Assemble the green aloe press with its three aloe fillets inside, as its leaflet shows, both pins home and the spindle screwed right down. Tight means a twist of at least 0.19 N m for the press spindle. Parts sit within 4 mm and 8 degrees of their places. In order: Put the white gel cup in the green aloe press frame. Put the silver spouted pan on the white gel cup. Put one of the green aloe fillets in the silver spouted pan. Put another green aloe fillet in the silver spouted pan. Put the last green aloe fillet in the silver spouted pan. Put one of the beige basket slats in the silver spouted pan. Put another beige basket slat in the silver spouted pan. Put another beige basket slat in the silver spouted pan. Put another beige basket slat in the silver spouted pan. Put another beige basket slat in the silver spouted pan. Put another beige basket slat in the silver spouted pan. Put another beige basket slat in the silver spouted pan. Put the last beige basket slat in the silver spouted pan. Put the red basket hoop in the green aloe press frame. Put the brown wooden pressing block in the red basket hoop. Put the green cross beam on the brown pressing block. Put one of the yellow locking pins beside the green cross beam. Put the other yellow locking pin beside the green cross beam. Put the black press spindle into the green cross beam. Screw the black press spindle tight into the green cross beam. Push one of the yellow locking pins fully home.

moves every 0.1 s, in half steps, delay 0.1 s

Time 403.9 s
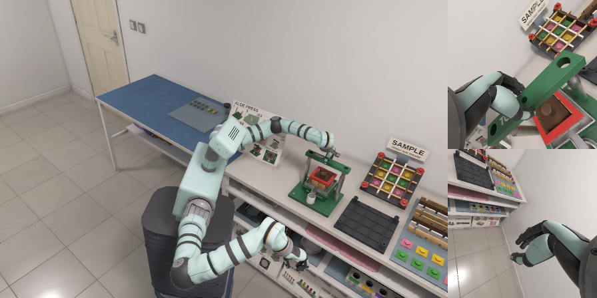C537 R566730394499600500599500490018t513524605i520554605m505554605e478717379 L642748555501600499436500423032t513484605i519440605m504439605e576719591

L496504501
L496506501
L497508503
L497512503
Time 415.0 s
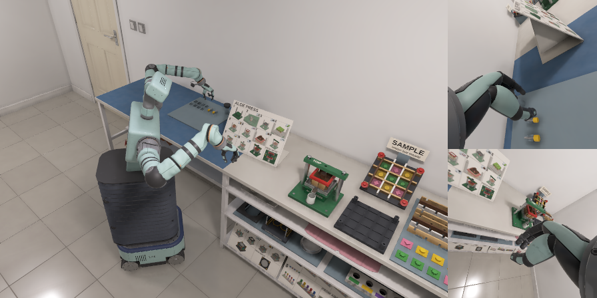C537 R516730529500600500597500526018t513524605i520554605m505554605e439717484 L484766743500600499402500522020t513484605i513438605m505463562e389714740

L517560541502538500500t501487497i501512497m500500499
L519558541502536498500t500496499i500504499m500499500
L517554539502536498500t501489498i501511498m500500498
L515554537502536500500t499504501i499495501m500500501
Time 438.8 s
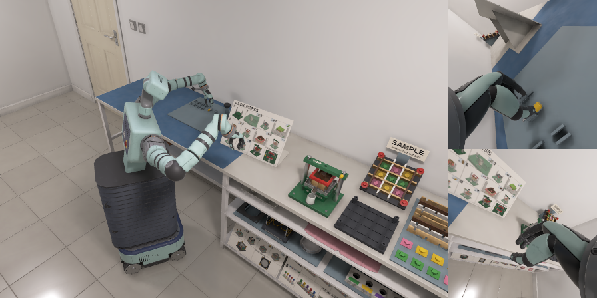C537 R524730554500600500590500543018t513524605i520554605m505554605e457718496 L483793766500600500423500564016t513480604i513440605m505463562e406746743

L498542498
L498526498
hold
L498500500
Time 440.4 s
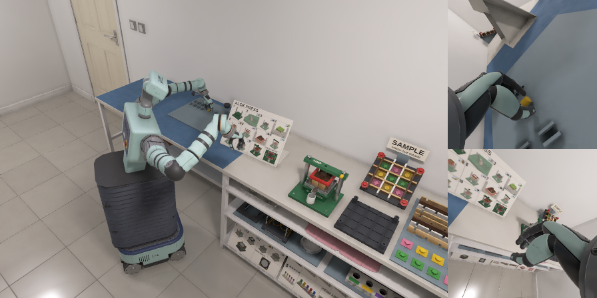C537 R524730554500600500590500543018t513524605i520554605m505554605e457718496 L482801766500600500423499564016t513480604i513440605m505463562e406751743

Li500505500
Lt500497500i500505500
Lt500497500i500505500
Li500505500
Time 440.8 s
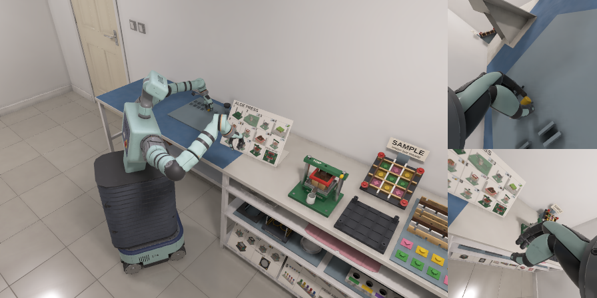C537 R524730554500600500590500543018t513524605i520554605m505554605e457718496 L482801766500600500423500564010t513477604i513445605m505463562e406751743

Lt499497500i500505500
Lt500499501i500501500
Lt500498499i500504498
Lt500493498i501508497m500500497
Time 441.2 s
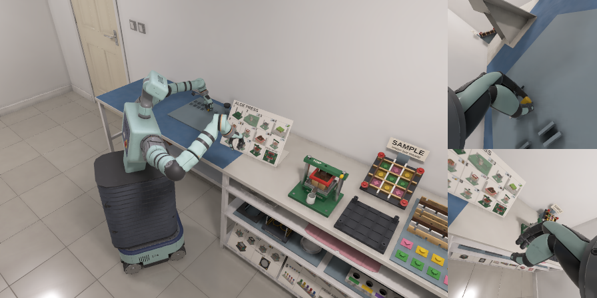C537 R524730554500600500590500543018t513524605i520554605m505554605e457718496 L483801766500600500423500564006t513475605i513449606m505463562e406751743

L498494500
L498488498t501492498
L497478497m500500497
L497468497
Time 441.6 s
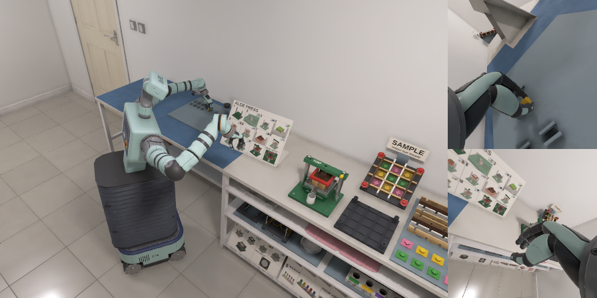C537 R524730554500600500590500543018t513524605i520554605m505554605e457718496 L483800766500600500423500564005t513475604i513450605m505463560e406751743

L498468500m500500497
L498474500
L498482500m500500497
hold
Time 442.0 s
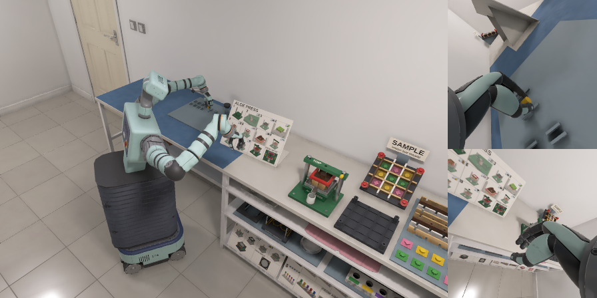C537 R524730554500600500590500543018t513524605i520554605m505554605e457718496 L482795766500600500423500564005t513474604i513450605m506463557e406748743

hold
Lm500500498
hold
L499488494
L503470486498498500500
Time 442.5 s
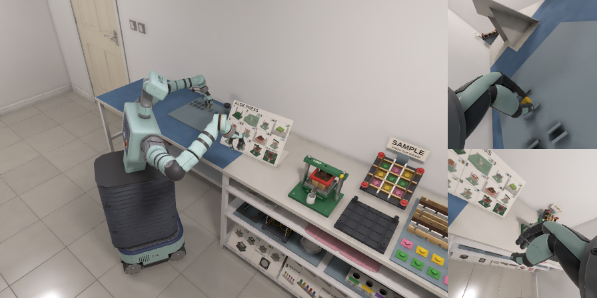C537 R524730554500600500590500543018t513524605i520554605m505554605e457718496 L482794766500600500423500564005t513474604i513450605m506463554e406748743

L509446477498494500500
L515420469498490500500
L517404463498490500500
L517400461498488502500e504452499
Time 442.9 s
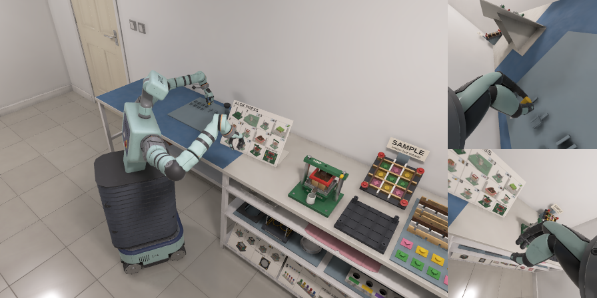C537 R524730554500600499590500543018t513524605i520554605m505554605e457718496 L485783762500600499420500560005t513474604i513450605m506463553e404743744

L519400459498488502500
L519400461498488500500
L519402461498488500500
L519400461498488500500
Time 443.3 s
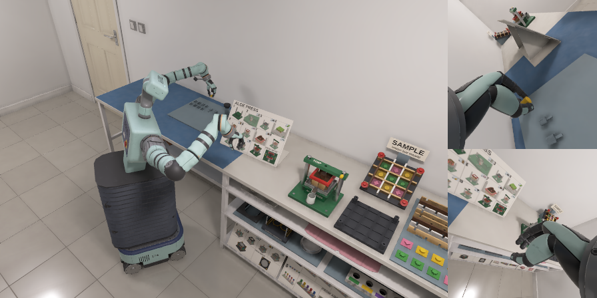C537 R524730554500600499590500543018t513524605i520554605m505554605e457718496 L489762753499600498415500553005t513474604i513450605m506463553e404733744

L519400461498490500500
L519402461498490502500
L516416467498490502500
L510436474500492500500
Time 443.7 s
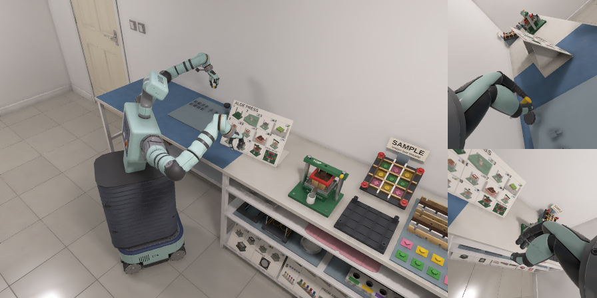C537 R524730554500600499590500543018t513524605i520554605m505554605e457718496 L494740745498600497411500545005t513474604i513450605m506463553e410724740

L505462485
L501484494
L498496500
hold
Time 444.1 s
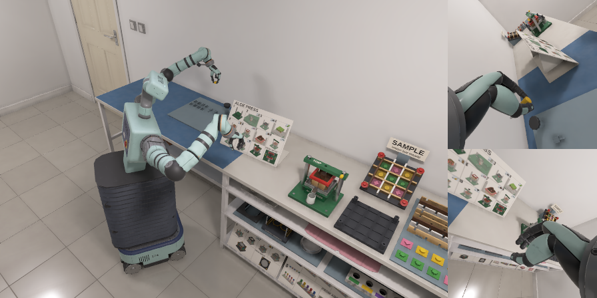C537 R524730554500600500590500543018t513524605i520554605m505554605e457718496 L495732741498600497409500542005t513474604i513450605m506463553e413720738

L496496499498498500500
hold
L498498500
B501497498
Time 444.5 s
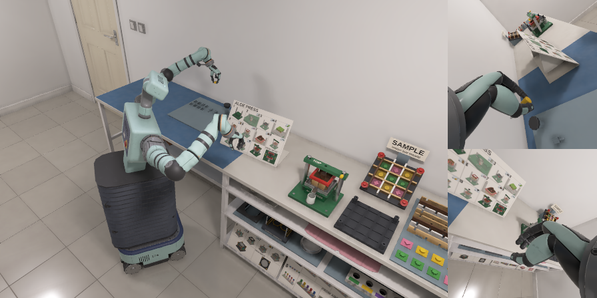C537 R524730554500600500590500543018t513524605i520554605m505554605e457718496 L495731741498600496409500541005t513474604i513450605m506463553e413720738

B504488491
B509475482
B513463473
B516453466
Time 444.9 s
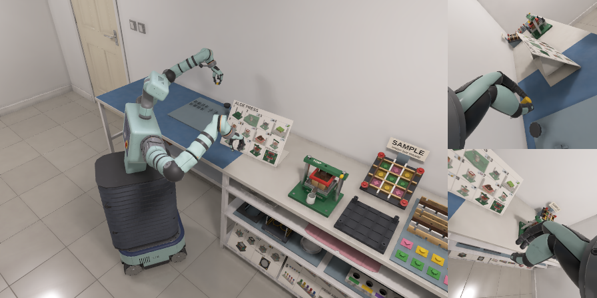C537 R525729548500600499591500540018t513524605i520554605m505554605e457718489 L502732735499600495410501544005t513474604i513450605m506463553e420720733

B518446461
B519443459
B519444459
B518447461
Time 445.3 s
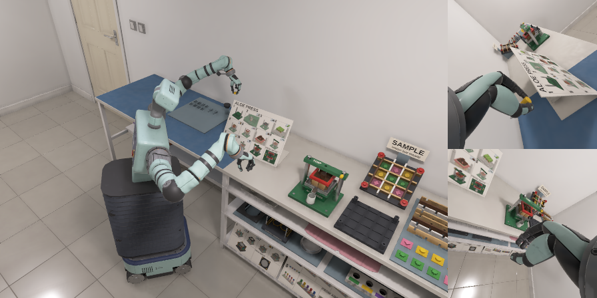C537 R533730510499600500595501530018t513524605i520554605m505554605e458718463 L532732699498600496416500554005t513474604i513450605m506463553e449720709

B516454466
B513463473
B509475481
B504488491
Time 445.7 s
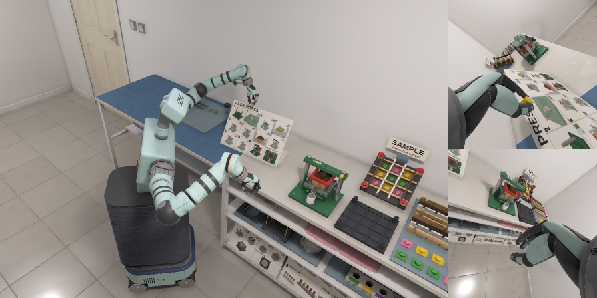C537 R536731478499600500598501520018t513524605i520554605m505554605e456718439 L554731666497600497422500562005t513474604i513450605m506463553e473720685

B504493494
B511488487
B520478477
B527467469
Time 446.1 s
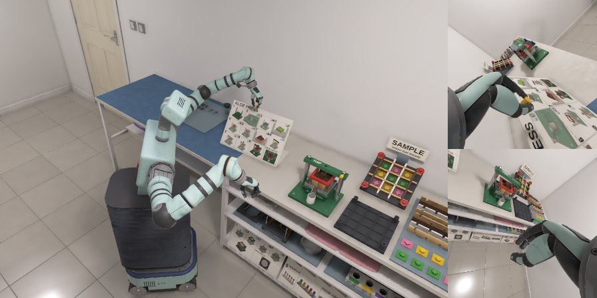C537 R534728472500600499599500516018t513524605i520554605m505554605e456718432 L559731659498600496424501565005t513474604i513450605m506463553e480720677

B533459462
B537455457
B538454455
L489494508 B536455456
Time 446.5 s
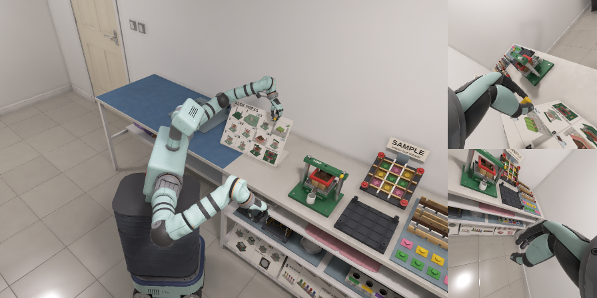C537 R541731439499600500600501505018t513524605i520554605m505554605e456718412 L587732623497600497432500573005t513474604i513450605m506463553e509720652

B532460460
B527467467
Lt502492498i501506499m500499499 B521475476
B512486486
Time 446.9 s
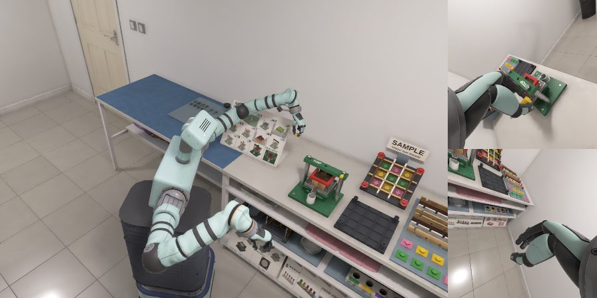C537 R541731408499600500600501493018t513524605i520554605m505554605e453718391 L608731585496600498441500581005t513474604i513450605m506463553e534720625

hold
hold
hold
hold
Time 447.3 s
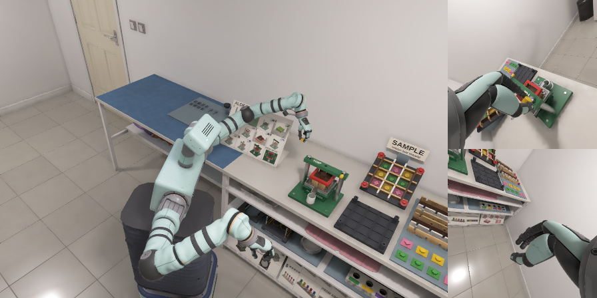C537 R540730403500600500600500491018t513524605i520554605m505554605e452718387 L611731578497600497443500582005t514473604i513449606m506462552e539720619

hold
hold
Lt499493498i501507497
hold
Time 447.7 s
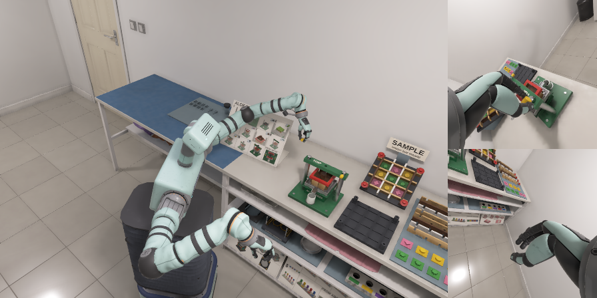C537 R540730402499600500600501491018t513524605i520554605m505554605e453718387 L612732577496600497443500582005t514473604i513449606m506462552e539720618

hold
hold
L498506488500496500500
L496518474500492500500
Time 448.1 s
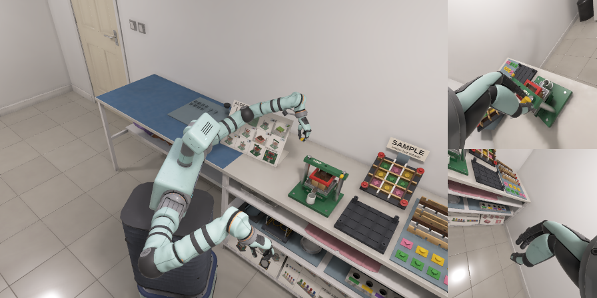C537 R540730403500600500600500491018t513524605i520554605m505554605e453718387 L611731578497600497443500582005t513473604i513449605m506462552e539720618

L494532456498488501500
L493544439497482503500
L492550431497480503500
L492550431498478501500
